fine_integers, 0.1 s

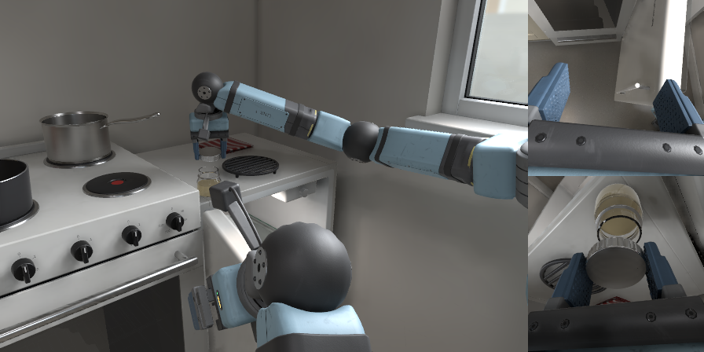R 706 -633 966, 4 -16 -99, 96 27 0, 58. L 535 -5 986, 38 -64 -66, -86 -50 -1, 94. Camera 476 390 1285, 8 -93 -35, -100 -9 1
70570,-63267,96603,18132,23961,-1590,5753,53466,-505,98588,22067,-12723,9959,9400

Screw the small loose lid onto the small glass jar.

70858,-62601,96574,17934,24063,-1544,4755,53436,-523,98619,22067,-12727,9963,9400
